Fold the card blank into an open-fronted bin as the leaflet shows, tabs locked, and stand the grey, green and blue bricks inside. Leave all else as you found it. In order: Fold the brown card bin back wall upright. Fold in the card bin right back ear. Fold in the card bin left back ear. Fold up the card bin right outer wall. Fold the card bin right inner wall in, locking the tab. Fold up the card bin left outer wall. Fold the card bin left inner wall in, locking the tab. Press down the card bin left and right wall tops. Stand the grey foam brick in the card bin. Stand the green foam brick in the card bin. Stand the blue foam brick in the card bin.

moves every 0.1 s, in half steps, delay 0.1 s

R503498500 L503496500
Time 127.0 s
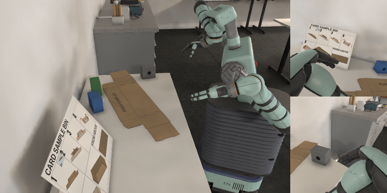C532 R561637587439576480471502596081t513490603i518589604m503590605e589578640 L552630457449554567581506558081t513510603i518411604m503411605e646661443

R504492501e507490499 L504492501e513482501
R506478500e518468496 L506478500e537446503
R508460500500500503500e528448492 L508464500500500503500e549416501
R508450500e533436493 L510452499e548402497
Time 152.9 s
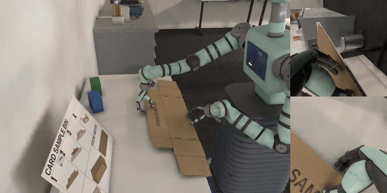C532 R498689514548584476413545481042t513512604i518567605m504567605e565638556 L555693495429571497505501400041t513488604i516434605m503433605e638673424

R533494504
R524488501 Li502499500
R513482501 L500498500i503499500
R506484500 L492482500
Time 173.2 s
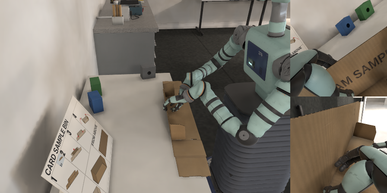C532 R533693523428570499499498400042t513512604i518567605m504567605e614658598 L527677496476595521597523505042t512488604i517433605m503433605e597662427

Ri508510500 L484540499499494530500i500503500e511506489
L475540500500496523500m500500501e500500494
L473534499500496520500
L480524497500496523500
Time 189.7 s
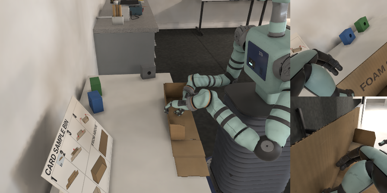C532 R538693518429570499499498400050t513508604i516570605m503571605e631672572 L527665470483592534595525480042t513488604i518433605m503434605e599646391

Ri507504501 L501492414503532480500
L501492414503532480500
Ri507504500 L503492415503530486500
Ri508504500 L513502425500528500500
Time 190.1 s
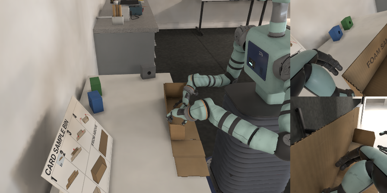C532 R538693518429570499499497400050t513508604i516569606m503571605e631672572 L529664452505593537590512457042t513488604i518433605m503434605e601627375

Ri508505500 L523516438496526513500
L528526455492522523500
Ri508505500 L531530469490516530500
L531532480493510533500
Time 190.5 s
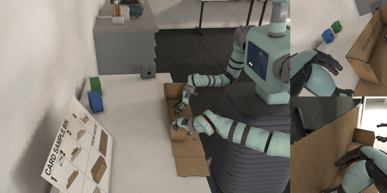C532 R538693518429570499499497400050t513508604i517569606m503571605e631672572 L534667438504594533578517440042t513488604i518433605m503434605e610623370

L531532486493510533500
Ri508505500 L533532487492510534500
R500516503507500499500i508506500 L533530487492508534500
L531528489492508534500
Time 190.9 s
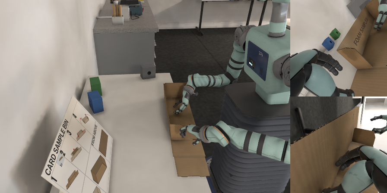C532 R538693518429570499499497400050t513508604i517570605m503571605e631672572 L540674434482594528567532433042t513488604i518433605m503434605e623628367

L533528490492510534500e562532508
L534526492493510535500
Ri509506500 L533522493493510535500
L533520493492510534500
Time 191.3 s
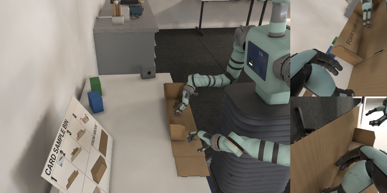C532 R538693518429570499499497400050t513508604i517570605m503571605e632672572 L547680431460588525551544427042t513488604i518433605m503434605e637634369

L534520494492510534500
R500516503i509507500 L534518494492510534500
L534516494492508537500
L534516494492508537500
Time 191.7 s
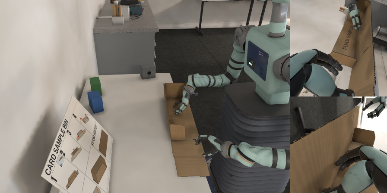C532 R537693518429570499499497400050t513508604i518570605m503571605e631672572 L554684430440576524533551421042t513488604i518433605m503434605e654647380

L534516494492510534500
Ri508507501 L533516496492510534500
L531516497492508534500
L528514497492508531500
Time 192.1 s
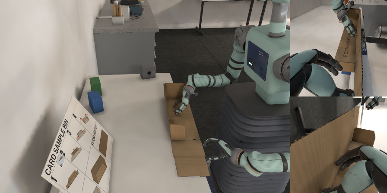C532 R537693518429570499499497400050t513508604i518571605m503571605e631672572 L562687428423559525513553416042t513488604i518433605m503434605e667656396

L524510496494508525500
L511506497497504514500
hold
hold
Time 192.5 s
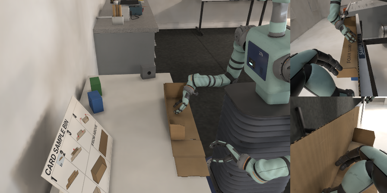C532 R538693518428570499499497400050t513508604i518570606m503571605e632672572 L567689427414544526499550413042t513488604i518433605m503434605e671659404

Ri509507499
hold
Ri509508499
hold
L499500501
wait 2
L497502500t500501500m500499500
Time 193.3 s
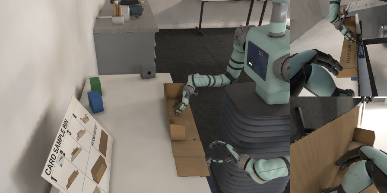C532 R537693518429570499499497400050t513508604i518571605m503571605e631672572 L566689428414545526500550413042t513488604i518433605m503434605e670660404

Ri508507500 L497520500t500505500i500496500m500495500
L494542500
L490560501
L486566500
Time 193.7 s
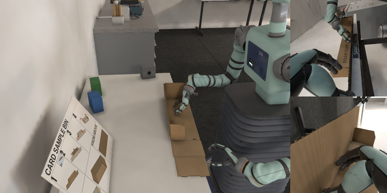C532 R537693518429570499499497400050t513508604i518571605m503571605e631672572 L566696428414544526499550413049t513491604i518430605m503430605e669661406

L473554499499502499500
L462534501
L462510501e466506492
L472488500
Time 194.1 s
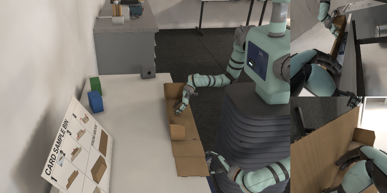C532 R537693518429570499499497400050t513508604i518571605m503571605e632672572 L559706428415544527498550414051t513492604i518429605m503429605e659666409

L484468499
L493456499
Ri508507501 L494450500
L490448501m499500500
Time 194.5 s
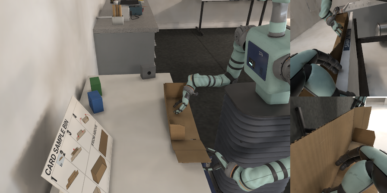C532 R537693518429570499499497400050t513508604i518571605m503571605e631672572 L557699428415545527499549413050t513492604i518429605m504429605e658665406

L486446500
Ri508508500 L482446501503500500500
L483444506504500499500
L486442511506502497500e497484472
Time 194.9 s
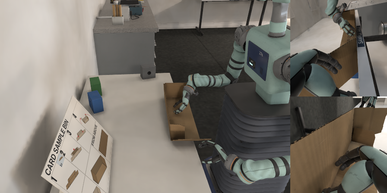C532 R538693518428570499499497400050t513508604i518570606m503571605e632672572 L554688428415545527499550414051t514493604i518429605m504429605e659663402

L492442514507502496500e499482470
Ri508508499 L496444516508502497500e499486476
L497446520508502497500e499488479
L497448525507502496500e496490482
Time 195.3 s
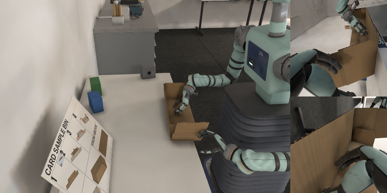C532 R538693518428570499499497400050t513508604i518571606m503571605e632672572 L553675431417546531499555416051t513493604i518429605m503430605e659659395

L499456535506502497500m500499500e494492489
L500464545
Ri508508500 L499470549
L499474552
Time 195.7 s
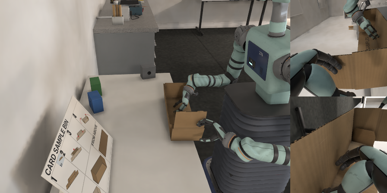C532 R538693518429570499499497400050t513508604i518571605m503571605e632672572 L553666440418547533500557418051t513493604i518430605m503429605e658657392

L499478555
L500482554
L500492551i500499501
L500502545i500498501
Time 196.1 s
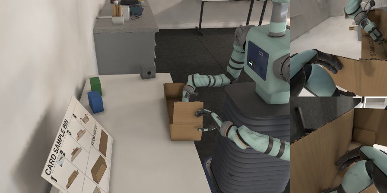C532 R538693518429570499499497400050t513508604i518571605m503571605e632672572 L553662451418546533500557418050t513493604i517431605m503429605e655658392

L500502528i500496501
Ri508509500 L499500510500502500500
Li501494500
hold
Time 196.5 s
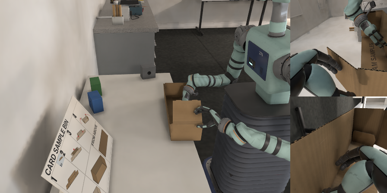C532 R538693518429570499499497400050t513508604i518571605m503571605e632672572 L553663456418546533499557418050t513493604i517431606m503429605e653659393

L499502501
L499510507499502496500i502495499
L497520514500504492500
L497524517500506492500
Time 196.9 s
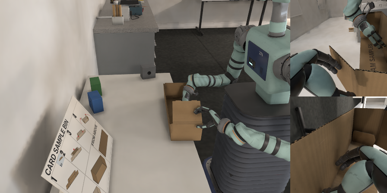C532 R538693518429570499499497400050t513508604i518571605m503571605e632672572 L553664457419548534499557418052t513493604i517428605m503429605e653659393

L499526516499506493500i502498500
L499528513496506493500
L500530508492504494500i502500500
L500530506486502494500i501501500
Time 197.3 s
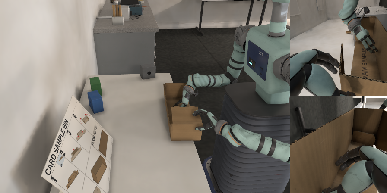C532 R538693518429570499499497400050t513508604i518571605m503571605e632672572 L553671460423552536499556417053t513493604i518426605m503429605e650660394

L499530504479502493500i501502500
L497532506473504493500i501504501
L497536506469504494500i502506501
L496536504466504494500i502508501
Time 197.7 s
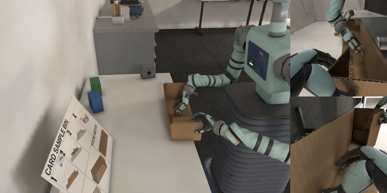C532 R538693518428570499499497400050t513508604i518571605m503571605e632672572 L553677461426560529499542409055t513493604i517423605m503428605e646658390

L496532504466502494500i501508501m500501500
Ri508508499 L499528504465500496500
L499524504465500496500t500499500
L499522504469500497500
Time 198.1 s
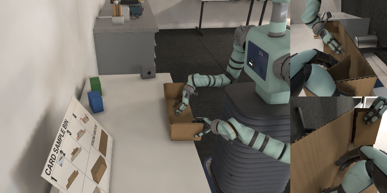C532 R538693518429570499499497400051t513508604i518571605m503571605e632672572 L553685462428568513499518402051t513493604i519430606m503429605e643660393

L500520503475500497500i500502500
R500516500i508507500 L499512501483500497500i499501499
hold
Li499500499
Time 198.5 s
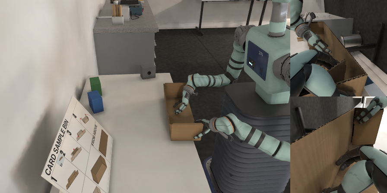C532 R537693518429570499499497400051t513508604i518572605m503571605e631672572 L553689462429571502499502400050t513493604i518431605m503429605e641663397

Ri508507501
Lt500496500i500501500m500503500
Ri508507501 L499498499t500494500i500501500m500505500
Lt500499500m500505500
